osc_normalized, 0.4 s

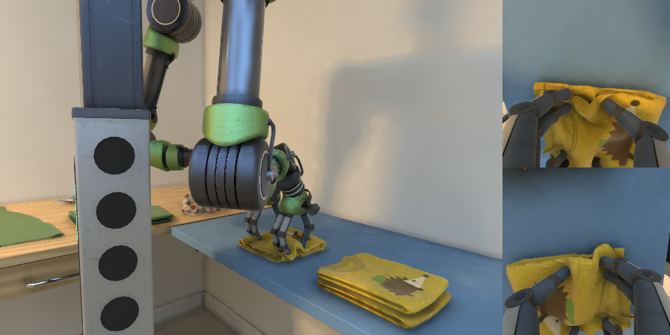R 318 -30 829, -4 -1 -100, -99 -11 4, 44, tips 0 -32 144, 12 27 146, -12 32 146. L 305 94 829, -4 0 -100, 99 11 -4, 45, tips 0 33 145, 12 -29 146, -12 -28 146. Base. Camera -178 -701 1133, 48 87 -12, 88 -48 2

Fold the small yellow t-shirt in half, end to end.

[-0.021, -0.005, 0.000, 0.000, 0.000, 0.000, 0.31, 0.000, 0.000, 0.000, 0.000, 0.000, 0.000, 0.000, 0.000, 0.000, -0.023, -0.003, -0.001, 0.010, -0.011, -0.001, 0.30, 0.000, 0.006, 0.007, 0.000, 0.000, 0.000, 0.000, 0.000, 0.000, 0.000, 0.000, 0.000]
